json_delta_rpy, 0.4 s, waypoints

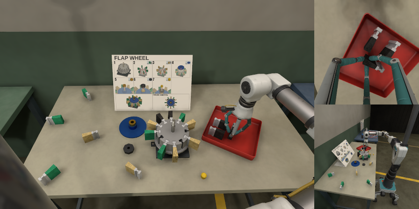R 519 -471 47, 3 -2 -100, 85 -52 3, 16, tips 0 -13 198, 13 8 198, -13 8 199. Base. Camera -1 -86 752, 72 -4 -69, -5 -100 1

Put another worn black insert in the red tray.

{"arm": {"position": {"x": -0.1, "y": 0.0, "z": -5.6}, "rotation": {"roll": 0.4, "pitch": 0.3, "yaw": -0.1}, "grip": 0.00, "thumb": {"thumb_x": 0.0, "thumb_y": 6.9, "thumb_z": -2.0}, "index": {"index_x": -14.0, "index_y": -6.0, "index_z": -5.0}, "middle": {"middle_x": 14.0, "middle_y": -5.9, "middle_z": -5.0}}}
